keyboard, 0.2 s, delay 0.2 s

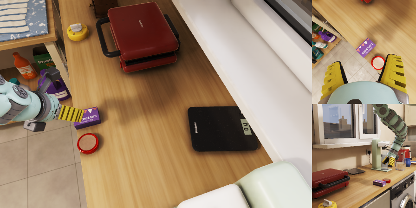R -243 508 305, 16 87 47, 95 0 -32, 80. Camera 667, 3 84 54, 100 -3 0

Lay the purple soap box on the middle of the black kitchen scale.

> a4 f5 w5 i1 e8 l1 x1
